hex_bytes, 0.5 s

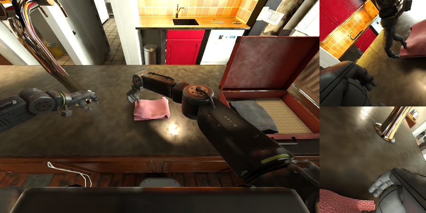R -157 517 441, 13 99 -6, -92 15 36, 35, tips 12 16 104, 18 63 105, 4 63 105, -10 62 102, -23 63 92. L -339 423 339, 7 98 16, -41 17 -90, 32, tips 13 -17 105, 17 -62 105, 3 -62 105, -10 -62 102, -23 -64 92. Base. Head 0 52. Camera 556, 0 79 61, 100 0 0

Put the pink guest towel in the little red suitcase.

80B82A7E880080080099E806811800800800800800800800800800800800800800800800800800800800997800800800800800800800800800800800800800800800800800800800800
